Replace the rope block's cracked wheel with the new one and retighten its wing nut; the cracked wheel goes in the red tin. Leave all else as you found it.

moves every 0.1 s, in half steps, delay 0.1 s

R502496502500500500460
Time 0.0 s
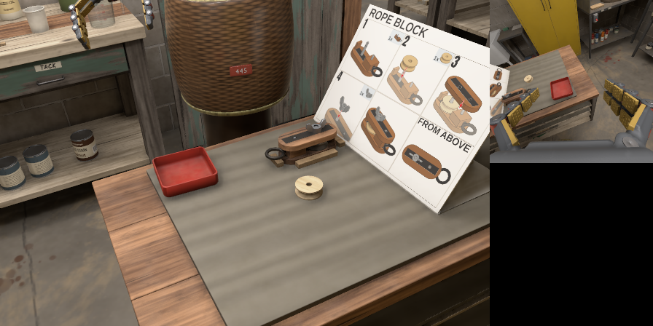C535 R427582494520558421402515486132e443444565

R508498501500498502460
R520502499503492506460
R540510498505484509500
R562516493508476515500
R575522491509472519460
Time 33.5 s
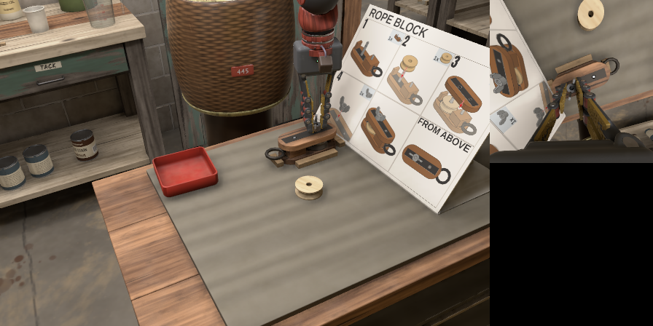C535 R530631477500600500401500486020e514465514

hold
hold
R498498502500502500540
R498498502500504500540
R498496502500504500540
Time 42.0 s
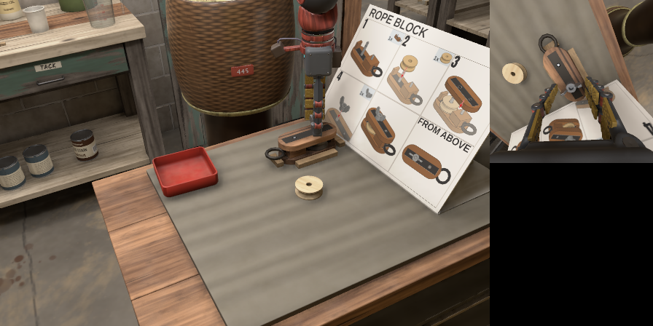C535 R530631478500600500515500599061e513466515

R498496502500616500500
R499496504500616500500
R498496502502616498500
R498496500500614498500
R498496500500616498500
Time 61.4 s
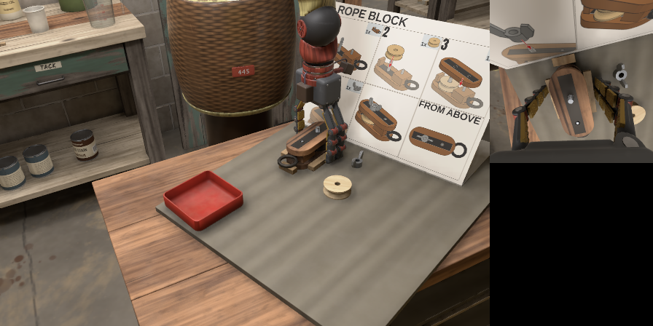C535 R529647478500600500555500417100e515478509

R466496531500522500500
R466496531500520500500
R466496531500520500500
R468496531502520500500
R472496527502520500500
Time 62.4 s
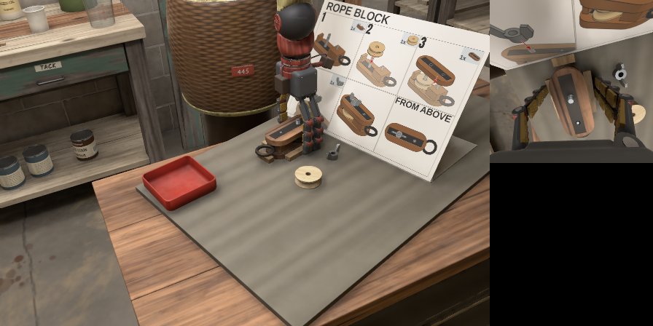C535 R520647486501600499548499413101e511476510

R498496498502514500500
R504496489502516500500
R517496475502518500500
R526496460502522500500
R540496443500522498500
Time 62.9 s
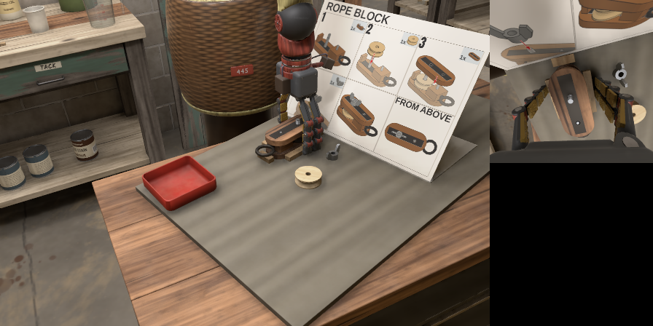C535 R521647486500600501547501412101e512478509

R545494435498522498500
R543494437496522499500
R536494444496520499500
R534494446495520497500
R534494446495520497500
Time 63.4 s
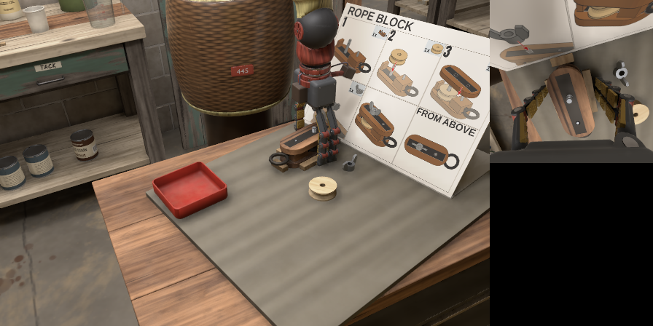C535 R530647474499600502540502408102e516481506

R536494444496520499500
R536494444496520499500
R533494451
R525494462495516497500
R517494475
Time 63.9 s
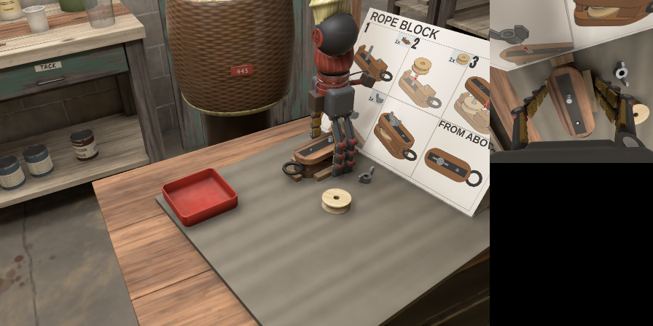C535 R536647464499600502535502406102e519484504

R508494485
hold
R506494487
R506494487496512499500
hold
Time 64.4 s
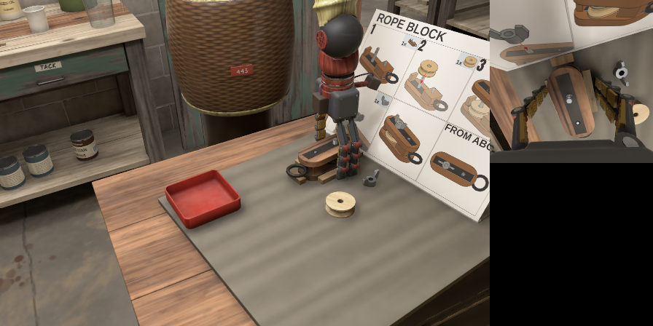C535 R538647463500600502534502406102e519484503

hold
R501492494495516497500
R496492503495518497500
R490492514496522499500
R482494527496524501500
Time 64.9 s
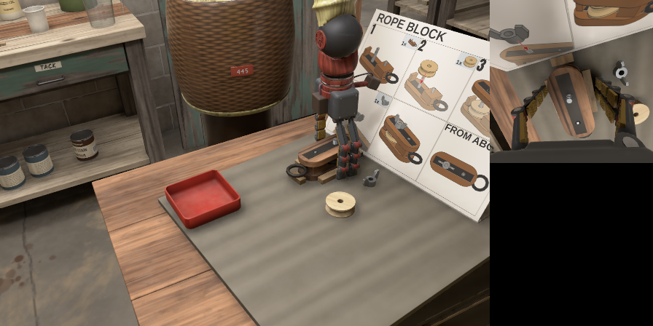C535 R538647463500600502534502406102e519484504

R476494540496526501500
R469494549498526500500
R465492552500526500500
R470492543500526500500
R475494536500524500500
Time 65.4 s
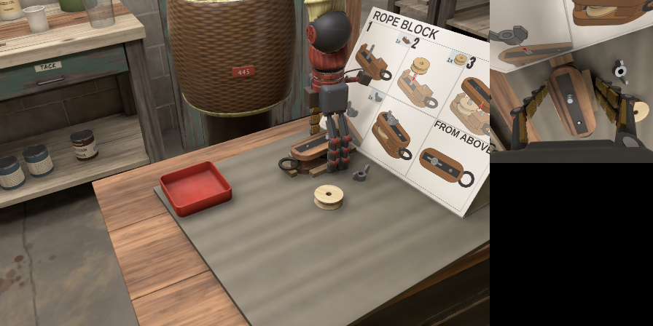C535 R533647471501600500526499403104e517480507

R477494536500522502500
R475494536502522502500
R477494536502522502500
R483494525
R488494516
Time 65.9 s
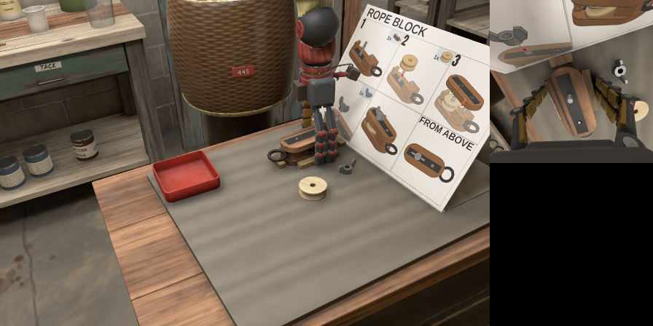C535 R529647477500600499521499402104e515478509

R493494507502514500500
R495494505502510500500
R496494503502506500500
R496494503500504500500
hold
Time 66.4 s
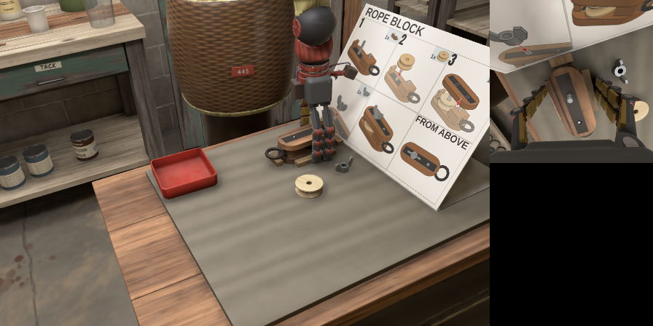C535 R529647478501600500521500402104e515478508

R496496503500506500500
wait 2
R498496502500506500511
R498496502500504500500
hold
R498496502500504500500
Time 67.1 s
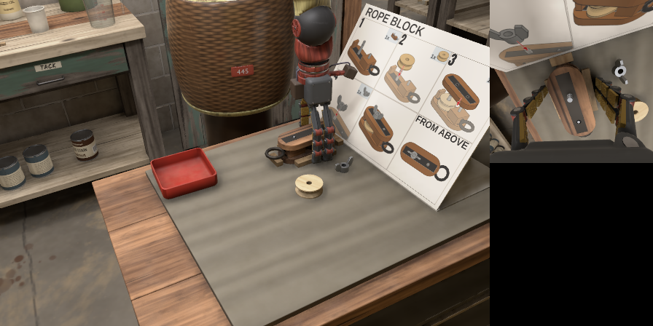C535 R528647478500600500521500402106e515478508

R498496502500502500500
R498494500500498500500
R498482500
R498466500
R494454501503498491500
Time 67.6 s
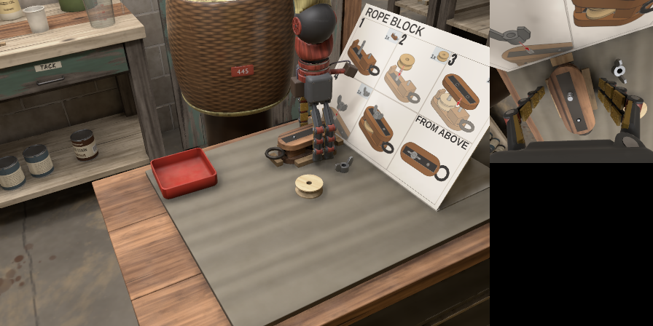C535 R528644478500600500522500402115e515476510

R490452501508494483500
R486460498510492474500
R487470496512490470500e440502493
R489480496513488466500
R491484495515488463500
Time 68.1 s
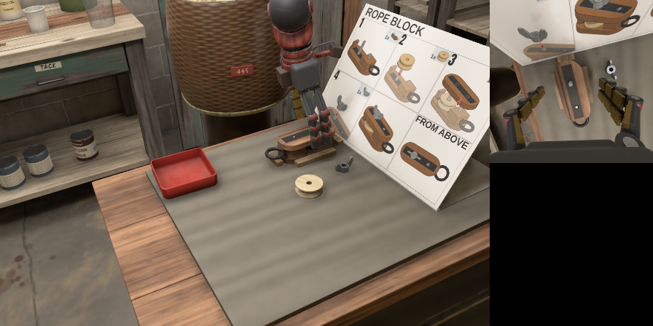C535 R527636477518598507528502404115e505472512

R489484496515488463500
R490484498513490464500
R490484500513490464500
R490484500513488464500
R488484498513488466500
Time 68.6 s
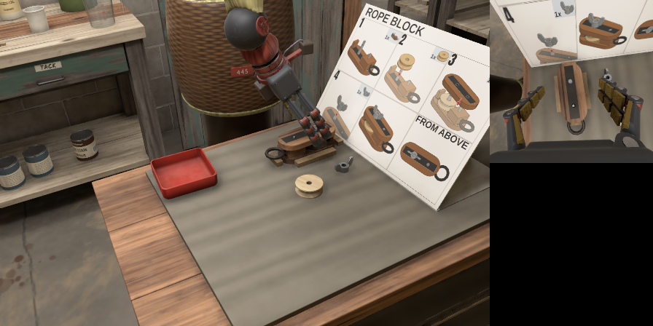C535 R525631476548585522540502408115e488479506

R488486498511490468500
R490488500510492474500
R494490501507496481500
R498494502504498489500
hold
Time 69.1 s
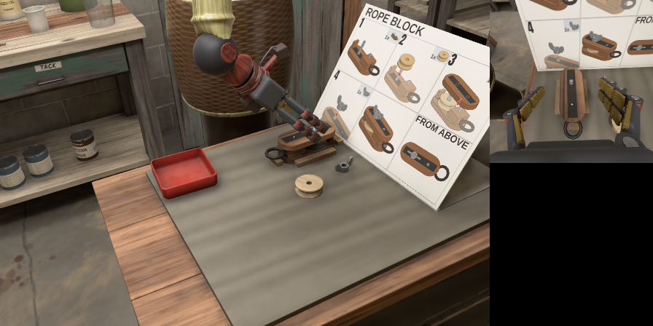C535 R523629475562572531545500411115e481486501

hold
hold
hold
R500506502500500500464
R500514502
